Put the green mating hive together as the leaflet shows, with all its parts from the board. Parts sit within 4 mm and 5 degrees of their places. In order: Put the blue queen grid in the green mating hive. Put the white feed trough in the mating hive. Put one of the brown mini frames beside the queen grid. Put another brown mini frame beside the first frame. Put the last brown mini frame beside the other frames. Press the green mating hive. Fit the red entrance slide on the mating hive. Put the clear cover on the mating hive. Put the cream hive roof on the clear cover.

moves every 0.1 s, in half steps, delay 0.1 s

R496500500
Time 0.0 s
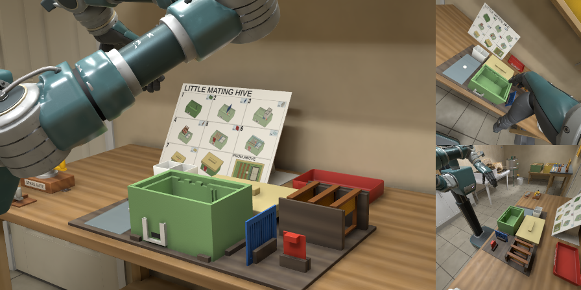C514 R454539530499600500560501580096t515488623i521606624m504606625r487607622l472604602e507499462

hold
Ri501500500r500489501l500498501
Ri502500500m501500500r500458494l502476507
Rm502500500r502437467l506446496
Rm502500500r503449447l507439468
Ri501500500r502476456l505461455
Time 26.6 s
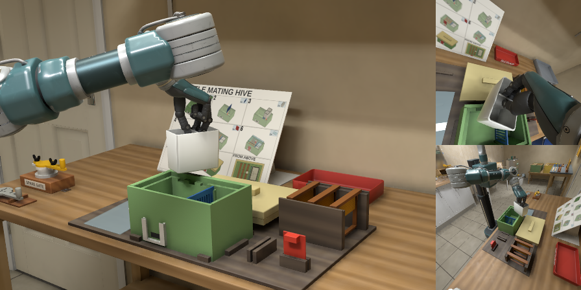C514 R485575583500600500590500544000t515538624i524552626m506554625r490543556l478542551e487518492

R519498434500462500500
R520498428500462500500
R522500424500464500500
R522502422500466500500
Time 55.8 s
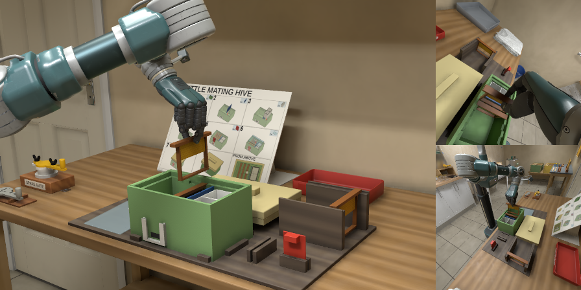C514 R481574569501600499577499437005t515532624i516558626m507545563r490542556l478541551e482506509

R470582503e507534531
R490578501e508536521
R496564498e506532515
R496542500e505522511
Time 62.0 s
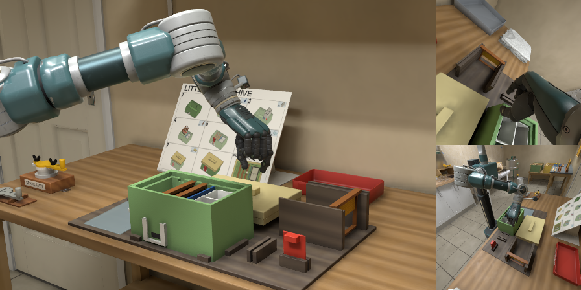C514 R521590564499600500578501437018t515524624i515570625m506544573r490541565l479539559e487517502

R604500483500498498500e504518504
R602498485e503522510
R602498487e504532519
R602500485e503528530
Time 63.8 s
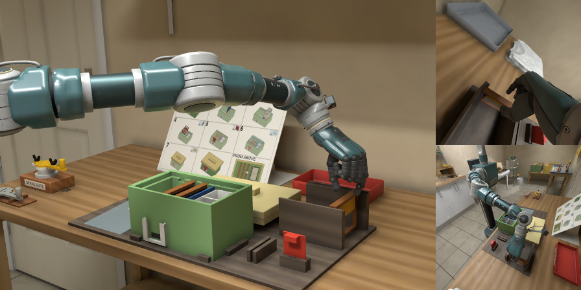C514 R568602556500600500579500438018t515524624i515570625m507543574r490540566l479539559e487535515

R495508491
R494508495
R494508497
R494508499
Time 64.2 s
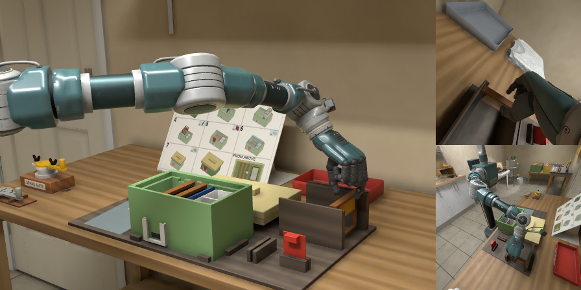C514 R568605555500600500579500438018t515524624i515570625m507543574r490540566l479539559e488536514

R496506500
R496506498t500501500i500499500
R496508498t501505499i501494499m500500499r500500499
R496506500t500502500i500497500m499500500r499500500
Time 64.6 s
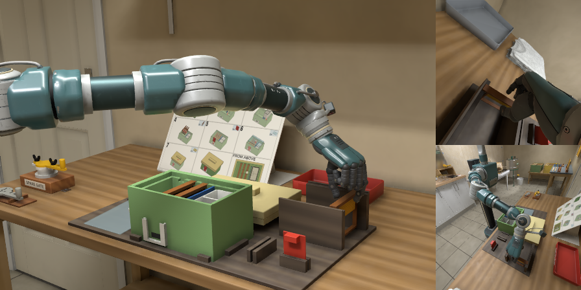C514 R568606555500600500579500438018t515524624i515570625m507543574r490540566l479539559e488537514

R496502500t500502500
Rt500505499i500495499m500500499r500500499l500500499
Rt500503500i500496500m500500501r501500500l501500500
Rt500503500i500496500
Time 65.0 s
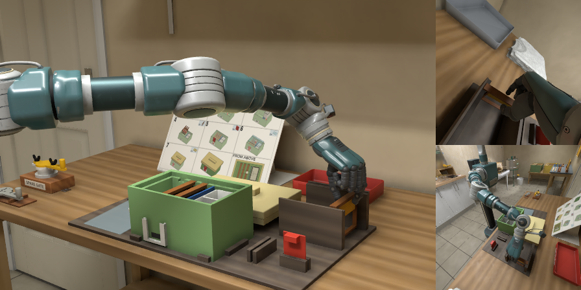C514 R568608555500600500579500438012t515528624i515567625m506543574r490540566l479539559e488538514

Ri500497501r500500501l500500501
Rt500503500i500496500
Ri501495500
Rt500503501i501494500
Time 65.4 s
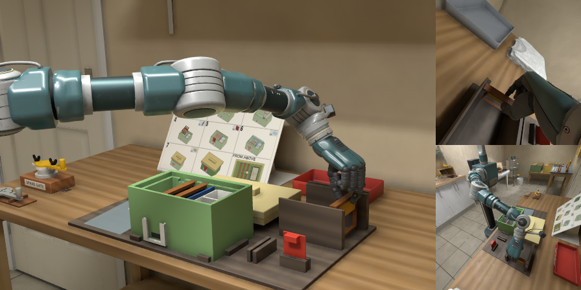C514 R568608555500600500579500438007t515531624i516562626m506543575r490540566l479539560e488538514

Rt499500500i500498499
Rt500505499i500495498m500500498r500500499l501500499
Rt501510496i501491496m500500497r500500497l501500497
Rt502511497i502490497
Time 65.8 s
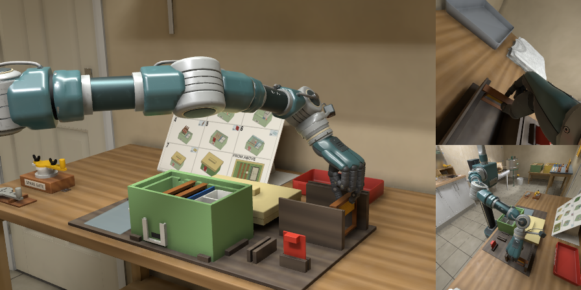C514 R568607555500600500579500438005t515531625i516559625m506543574r490540566l479539560e488538514

Rt502512497i502489497m500500497r500500497l501500497
Rt501511497m500500497r500500497l501500497
Rm500500497r500500497
Rm500500497r500500497l500500498
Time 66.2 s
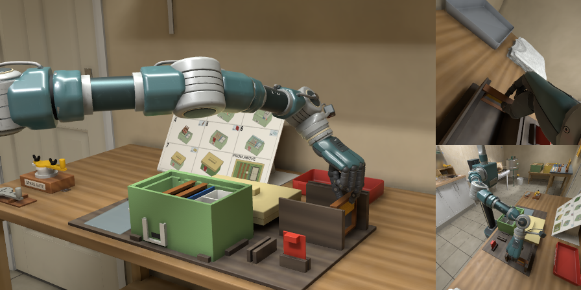C514 R568608555500600500579500438004t516532624i516559626m506544571r490540562l479539556e488538514

Rm500500497r500500497l500500498
hold
R496488500m500500497r500501498l500501498
R496468500
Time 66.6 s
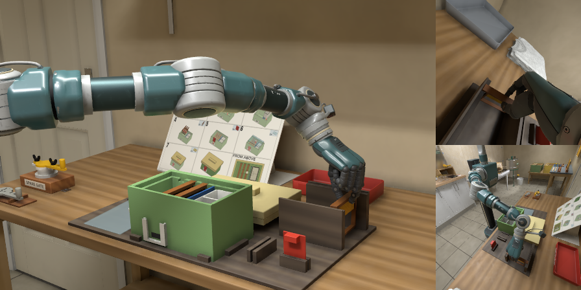C514 R568608555500600500579500438004t515532624i516558626m506544567r491539559l479539553e488538514

R496440500500498498500m500500497
R494414497m500501498r499501499l500501499e501458488
R496398498e499452494
R496388500e496452500
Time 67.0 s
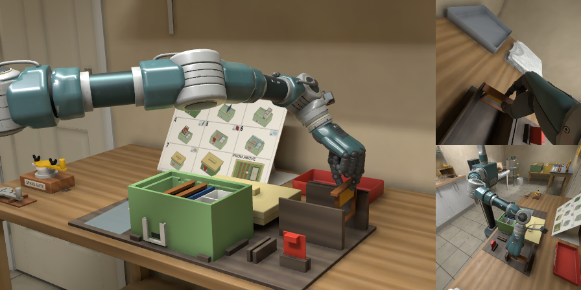C514 R568598555501600501579499439004t515532624i516559626m506544564r490541558l479540552e488532511

R479396504m500500499r500501499l500501499
R455410507
R424436512
R404466516500502500500t502511497r500502499
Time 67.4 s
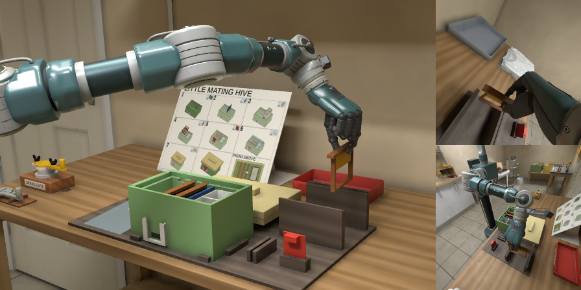C514 R564577556501600501579500439004t515532624i516559626m506545563r490542556l478542551e487522508

R389490519e498480466
R385500522
R385500522
R387500520
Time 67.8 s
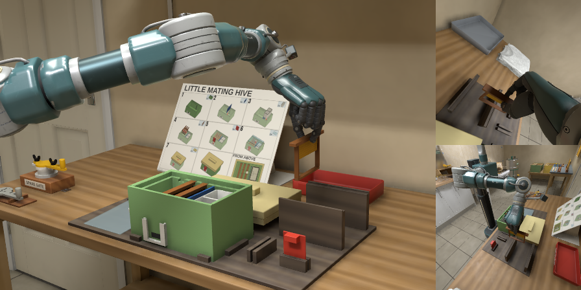C514 R544573560502600501579499438004t516532624i516559626m506545563r490543556l478542551e487517499

R387500520500502500500e498492500
R385500522e497488508
R385500522e497488514
R385502522
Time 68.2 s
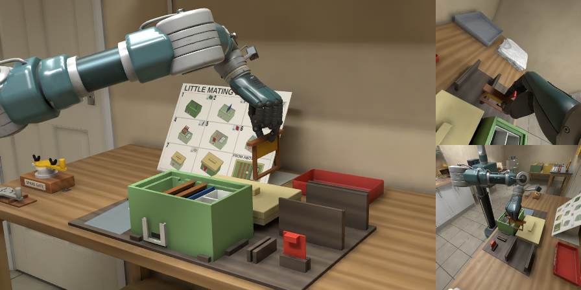C514 R522573564502600501578499438004t516532624i516559626m506545563r490543556l478542551e486515498

R387502522498502502500
R387502522e490474539
R385502522e485464545
R385500522e481460548
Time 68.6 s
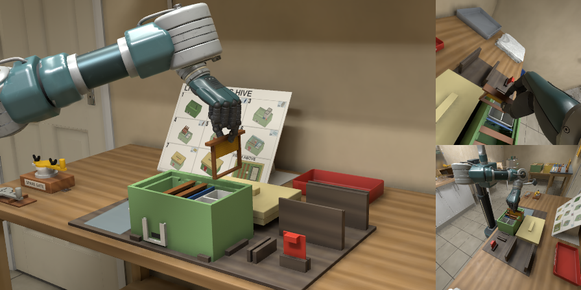C514 R500574568502600500578498437004t516532624i516559626m506545563r490543556l478542551e485513503

R385500520e478464554
R387500520e472456559
R397516519e469464563
R418544516e480490560
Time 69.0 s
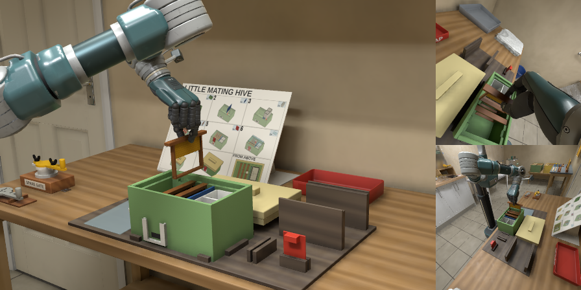C514 R478574573502600500578498437004t516532624i516559626m506545563r490543556l478542551e481504514

R447570510e493520552
R474580503
R492576499
R496560498
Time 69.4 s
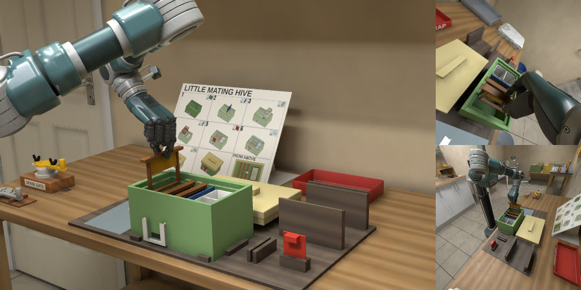C514 R466585575502600500578498437004t516532624i516559626m506545563r490543556l478542551e478505525

R496540500
R496522500
R498512502
R498506500
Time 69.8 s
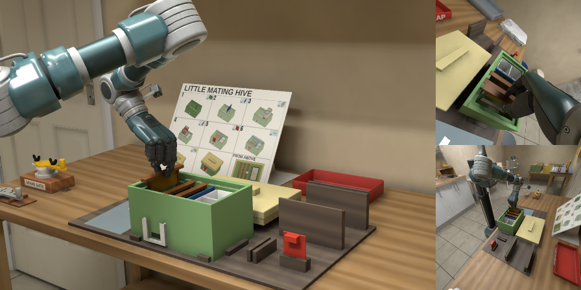C514 R466595575502600500578499437004t516532624i516559626m506545563r490543556l478542551e479510527

R498504500
hold
hold
hold
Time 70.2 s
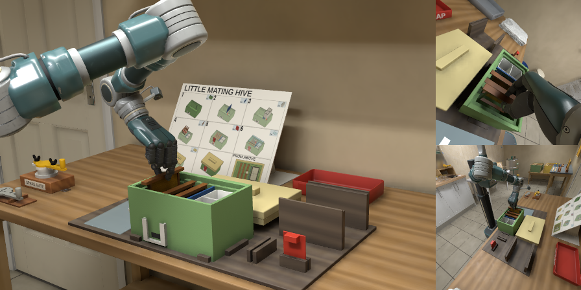C514 R466596575501600500578499437004t516532624i516559626m506545563r490543556l478542551e479511528

R498502502
R500506504498500500500
R499508506
R498508504
R498510502
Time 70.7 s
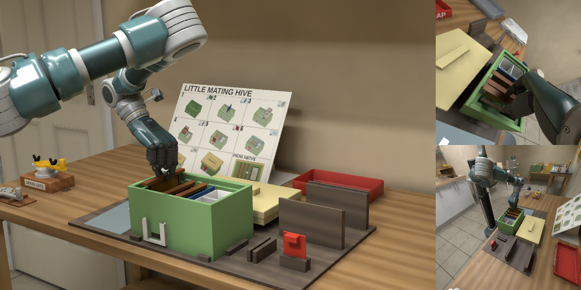C514 R466597576501600499578498437004t516532624i516559626m506545563r490543556l478542551e479512529

R498510500
R498510500
R496510500
R496510500
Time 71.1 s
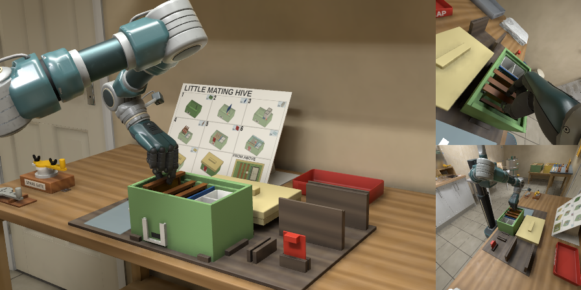C514 R467599576501600499578498437004t516532624i516559626m506545563r490543556l478542551e479513530

R496510500
R498510500
R498510500
R498510498
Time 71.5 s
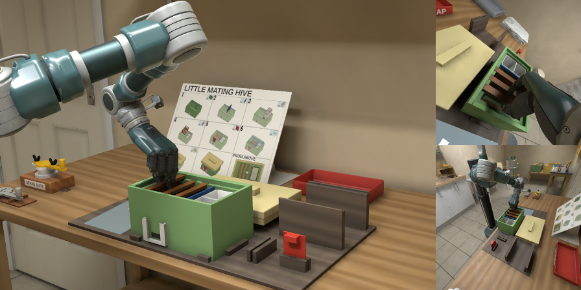C514 R466602576502600499578498437004t516532624i516559626m506545563r490543556l478542551e479514530

R496510498
R496508500
R496504500
hold
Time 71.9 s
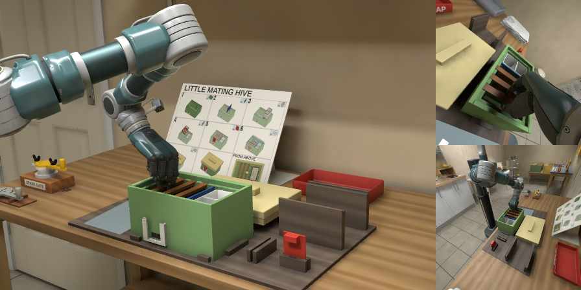C514 R466604576501600499578498437004t516533624i516559626m506545563r490543556l478542551e479516531

hold
R498502500
hold
Rt501505498i501495498
R496500500t501500500i500500501
R496500502t500499500i500501500
Rt500498500i500501500
Rt500498500i500501499
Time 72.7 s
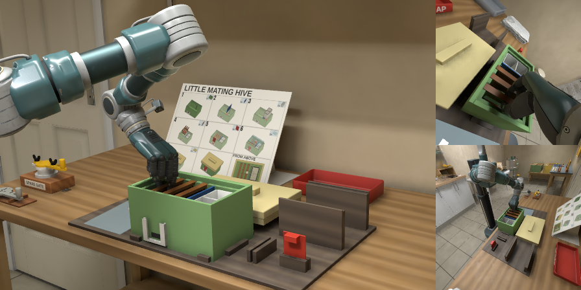C514 R466604576501600499578498437006t516531624i516560626m506545563r490543556l478542551e479516531

Rt500497500i500502499
Rt500496500i499503499
Rt500495500
hold
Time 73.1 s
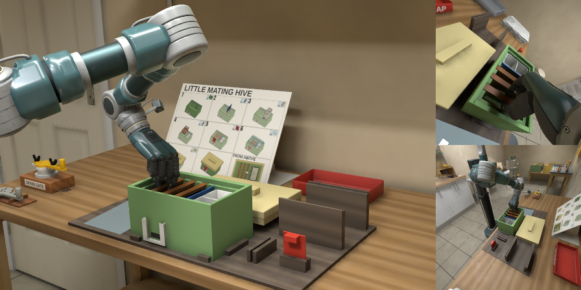C514 R466604576501600499578498437008t516530623i516562625m506545563r490543556l478542551e479516531

Rt500495501i500502501
Rt500495501
Rt500494501
hold
R498498500t500494502i500503501
R498486500t499494502e498486496
R496468500t499494501
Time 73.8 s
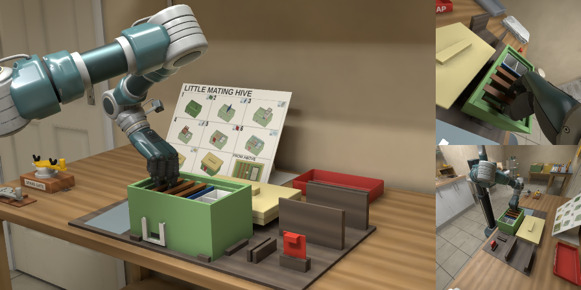C514 R466604576501600499578498437009t516529624i516562625m506545563r490543556l478542551e479516531

R496450500
R496438500t500500499m500500501r500499501l500500501
R498436500t500505499i499500499m500499506r500498504l500499504
R498444502t500505500m500501506l501497504
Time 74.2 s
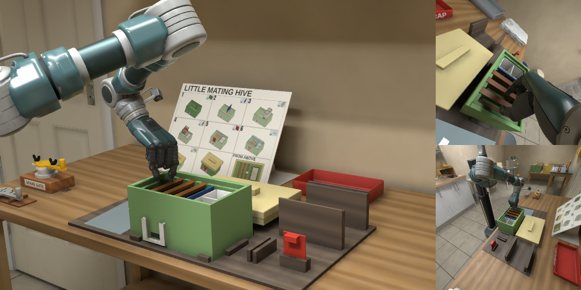C514 R466595576501600499578498437016t515524625i516565626m506545563r490543556l478542551e479511529

R498466500m500500505r500498506l500499504
R498484502r500500504
Rm500500502r500500504l500500502
Rm500500502r500500503
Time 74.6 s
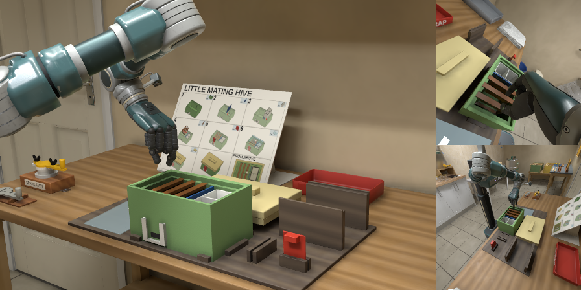C514 R466588576501600499578498437011t516529624i515565625m506544569r490541562l478540555e478507526

Rm500500502l501500502
Rm500500502r500500502 B498502500
Rm500500502l500500502 B492509501
Rm500500502r500500501 B482521501
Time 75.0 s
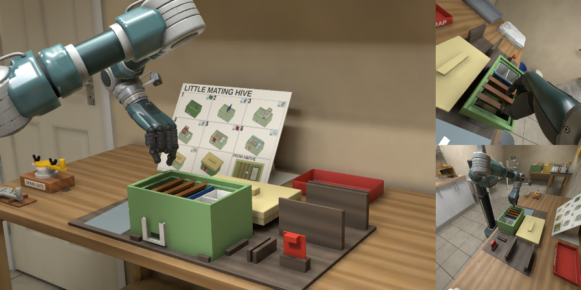C514 R466588577501600499578498437011t516529625i515565625m506544571r490541565l479540558e478507526

Rm500500502 B472534502
R488496499 B465543502
Rm500500502l501499501 B462547503
B464545503
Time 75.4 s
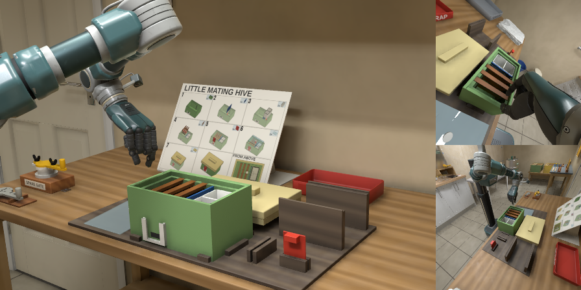C514 R451587576501600499578498437011t516529625i515565625m506544573r490541566l478540559e463507527

B469538503
B478527502
B489513501
hold
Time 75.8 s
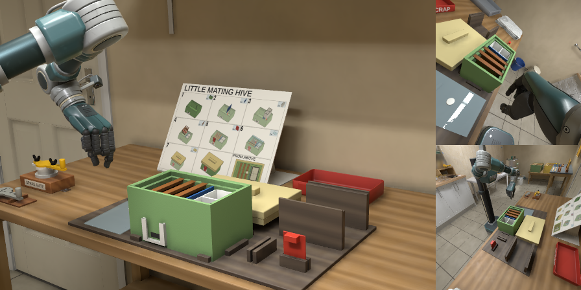C514 R429587577502600499578498438011t516529625i515565625m506544575r490541566l479539560e442507527

hold
hold
hold
hold
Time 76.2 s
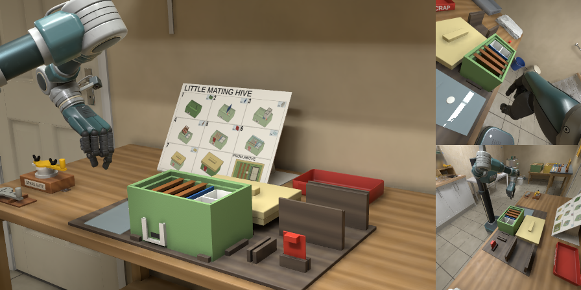C514 R430588577501600499578499438011t516529625i515565625m506544575r490541566l479539560e442507527

hold
hold
hold
hold
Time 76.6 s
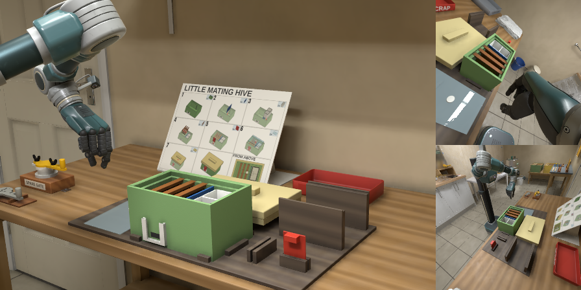C514 R429588577501600499578498438011t516529625i515565625m506544575r490541566l479539560e441507527

hold
R515500488502500498500t500496500i500504500
R539500474t500490500i500510500
R565500459506500497500
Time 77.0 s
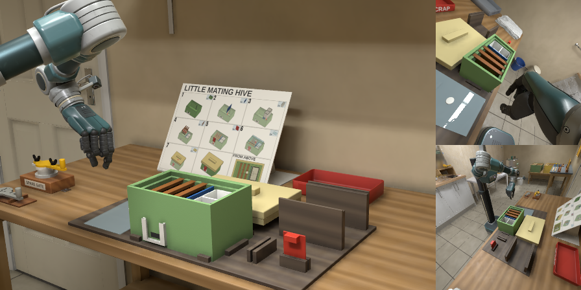C514 R431588576502600500578498438014t515527625i515567625m506544575r490541566l479539560e442507526

R578500450509500495500
R586502443509500493500e522508406
R588502443509500491500e521518400
R590500443511500491500e519538391
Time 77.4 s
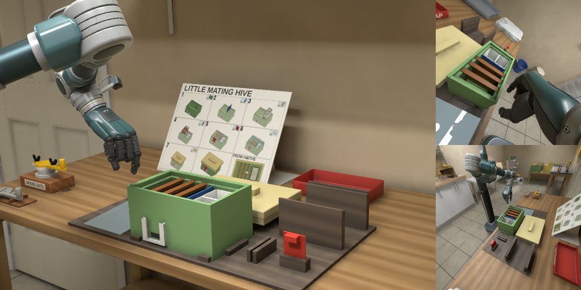C514 R448588565505600505578499438025t515519625i515575625m506544575r490541566l479539560e447509509

R590502443513500489500e518560383
R591502441515500490500e508562384
R591502441515500488500e498558387
R590500443515500488500e489554394
